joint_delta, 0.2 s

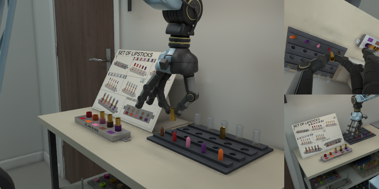R joints -3 8 -6 108 5 66 -109, 598 -9 120, -2 6 -100, -24 97 7, 9, tips 0 -16 175, 30 101 174, 0 16 177, -30 99 175. Torso joints 248. Camera -8 -517 327, 67 71 -21, 73 -69 0

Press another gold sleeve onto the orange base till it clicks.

R460490533506499504547491t500531482i500498501m500453469r500500500
